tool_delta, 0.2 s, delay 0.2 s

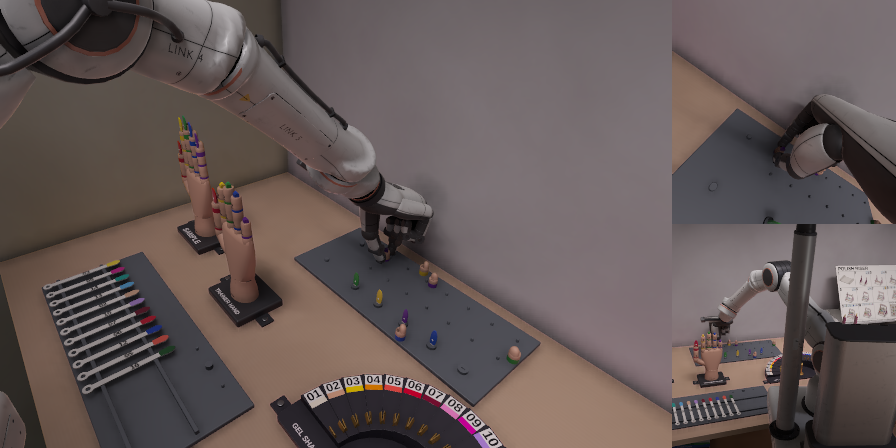R 110 517 712, 4 100 4, 76 -6 65, 1, tips 21 51 176, 23 82 178, 9 64 89, -14 61 79, -31 59 72. Base. Camera 548, 1 54 84, 100 -2 0

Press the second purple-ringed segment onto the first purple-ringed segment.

R490480446503499510499t502514496i502488496m500500500r500500500l501500500
